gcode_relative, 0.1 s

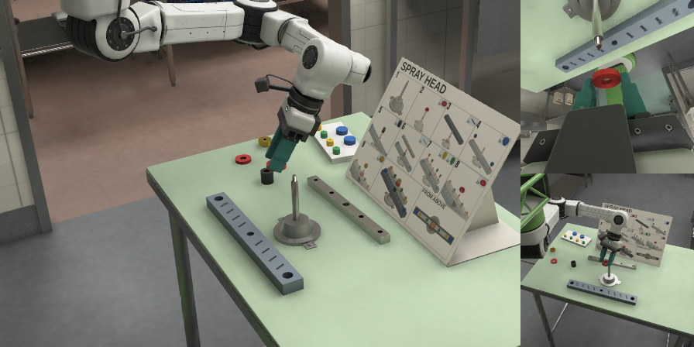R 584 -208 179, -44 15 -88, -32 -95 0, 39. Base. Camera -1 -1540 935, 34 81 -47, 91 -41 -6

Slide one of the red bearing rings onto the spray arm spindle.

G91 G1 X9.2 Y-3.3 Z-3.3 A0.0 B0.0 C0.0 S28.0
M100 (base) 0.0 -0.3 0.0
